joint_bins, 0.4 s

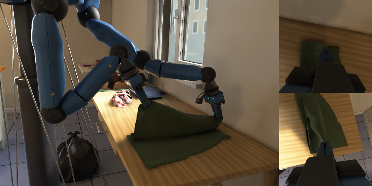R joints -25 -8 144 -7 -108 0, 396 -96 1003, 47 9 -88, 35 -93 9, 8. L joints -15 49 38 -16 -70 41, 755 93 896, 36 17 -92, 38 -92 -2, 4. Torso joints 696. Base. Camera 426 -964 1264, -6 97 -25, 100 7 2

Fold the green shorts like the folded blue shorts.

181 130 111 183 126 96 13 123 134 107 115 143 145 0 128 128 128 128
